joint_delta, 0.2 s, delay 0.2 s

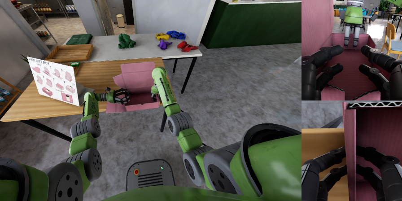R joints -9 11 58 39 46 -129 -36, 596 -120 830, 8 0 -100, -2 100 0, 4, tips 19 -10 145, 18 10 146, -18 10 146, -18 -10 145. L joints 17 25 34 19 130 -131 35, 588 98 894, 2 -100 -8, -100 -2 1, 28, tips 19 22 147, 18 -22 146, -18 -23 147, -18 21 146. Torso joints 630. Base. Camera 101 -8 1468, 59 -7 -80, -12 -99 0

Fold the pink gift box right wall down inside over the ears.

R497501503494502495507505t500497500i500503500m500503500r500497500 L500502487495504500488499t500500499i500501500m500500501r500505501 T499 B500500500
